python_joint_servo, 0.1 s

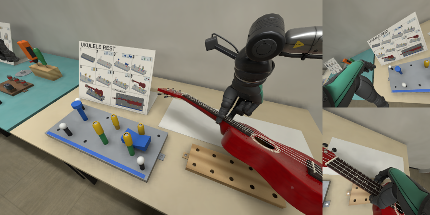R joints 130 57 -112 124 -84 93 -67, 403 -182 188, -27 29 -92, 57 -72 -39, 34, tips 15 22 124, 23 71 125, 6 72 125, -10 42 56, -22 42 51. L joints 4 90 35 109 89 -85 19, 448 419 325, 0 -1 -100, -100 0 0, 96, tips 15 12 123, 21 -106 124, 4 -106 125, -13 -107 122, -28 -104 102. Torso joints 239. Base. Head 0 36. Camera 144 0 474, 73 0 -69, 0 -100 0
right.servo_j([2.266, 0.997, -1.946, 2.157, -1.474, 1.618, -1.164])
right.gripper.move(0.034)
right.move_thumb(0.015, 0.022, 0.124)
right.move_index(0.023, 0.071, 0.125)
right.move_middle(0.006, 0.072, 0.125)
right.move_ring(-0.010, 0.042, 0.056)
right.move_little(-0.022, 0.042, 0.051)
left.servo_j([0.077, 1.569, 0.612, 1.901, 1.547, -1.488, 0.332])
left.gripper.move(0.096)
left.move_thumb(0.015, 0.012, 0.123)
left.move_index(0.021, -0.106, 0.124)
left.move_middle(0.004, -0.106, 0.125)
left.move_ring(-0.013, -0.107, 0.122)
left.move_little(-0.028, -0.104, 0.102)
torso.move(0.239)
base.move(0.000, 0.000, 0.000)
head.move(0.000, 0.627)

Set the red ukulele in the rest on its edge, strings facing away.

right.servo_j([2.248, 1.008, -1.912, 2.134, -1.412, 1.594, -1.311])
right.gripper.move(0.019)
right.move_thumb(0.017, 0.050, 0.116)
right.move_index(0.022, 0.056, 0.121)
right.move_middle(0.006, 0.058, 0.120)
right.move_ring(-0.011, 0.042, 0.056)
right.move_little(-0.021, 0.042, 0.051)
left.servo_j([0.078, 1.567, 0.612, 1.901, 1.546, -1.489, 0.332])
head.move(-0.002, 0.627)
